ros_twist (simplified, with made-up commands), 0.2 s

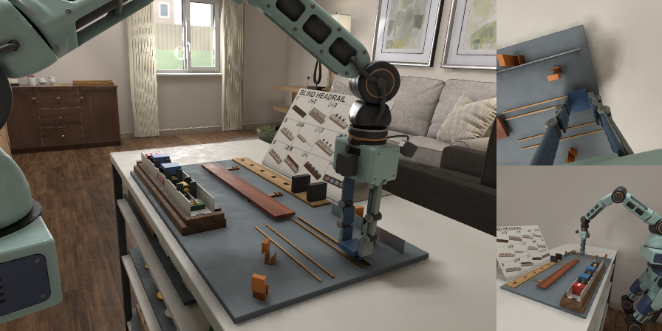R 580 -145 55, 0 0 -100, -17 -98 0, 39. Base. Camera 41 -501 371, 60 75 -28, 79 -62 2

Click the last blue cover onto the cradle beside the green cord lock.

twist: {linear: {x: -0.022, y: 0.063, z: 0.129}, angular: {x: 0.00, y: 0.00, z: 0.00}}
gripper: {position: 0.029}
cmd_vel: {linear: {x: 0.000, y: 0.000}, angular: {z: 0.00}}
